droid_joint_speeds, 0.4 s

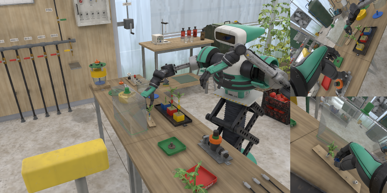R joints 72 49 -54 98 48 -73 53, 635 -207 69, 9 15 -98, 99 -15 7, 6, tips 15 34 125, 21 56 126, 5 55 124, -12 78 121, -27 80 109. L joints 99 52 -52 106 94 -87 4, 496 141 279, 7 -1 -100, -64 76 -5, 58, tips 15 -10 124, 21 -83 126, 4 -83 126, -12 -84 122, -28 -85 109. Torso joints 201. Base. Camera 1436 803 743, -56 -72 -42, -78 63 -5

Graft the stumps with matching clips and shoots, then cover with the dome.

[-0.07, 0.28, 0.13, 0.24, 0.51, 0.13, -0.66, 1.00, 0.000, 0.003, -0.002, 0.000, 0.000, 0.000, -0.002, -0.006, -0.005, 0.000, 0.000, 0.000, 0.000, 0.000, 0.000, 0.00, 0.00, 0.00, 0.00, 0.00, 0.00, 0.00, 0.40, 0.000, 0.000, 0.000, 0.000, 0.000, 0.000, 0.000, 0.000, 0.000, 0.000, 0.000, 0.000, 0.000, 0.000, 0.000, 0.000, 0.000, 0.000, 0.000]
